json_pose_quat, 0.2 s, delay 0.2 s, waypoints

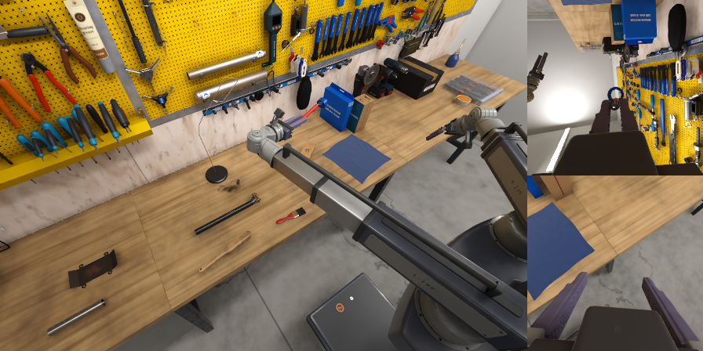R 457 -512 1180, 37 -31 -88, -64 -77 1, 80. L 748 72 1351, 21 -97 -16, 98 21 0, 13. Camera 189 589 1930, 54 -33 -78, -54 -84 -1
{"right": {"position": [0.457, -0.512, 1.180], "rotation": [0.087, 0.912, -0.327, 0.232], "gripper": 0.080}, "left": {"position": [0.748, 0.072, 1.351], "rotation": [0.505, 0.478, 0.591, -0.409], "gripper": 0.013}}

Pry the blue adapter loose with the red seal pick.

{"right": {"position": [0.457, -0.512, 1.171], "rotation": [0.086, 0.913, -0.323, 0.235]}, "left": {"position": [0.748, 0.072, 1.344], "rotation": [0.506, 0.478, 0.591, -0.409], "gripper": 0.001}}
